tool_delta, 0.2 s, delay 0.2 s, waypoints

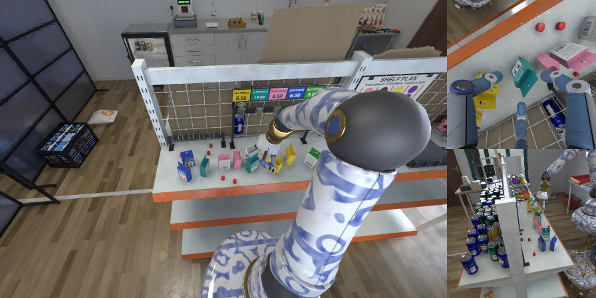R 146 573 487, -18 96 22, -59 -29 75, 73, tips 0 -44 146, 39 22 146, -39 22 147. Base. Camera 681, 0 73 68, 100 0 0

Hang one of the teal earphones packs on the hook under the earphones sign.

R499494523500500499499t500500500i500500500m500501501 B501500500
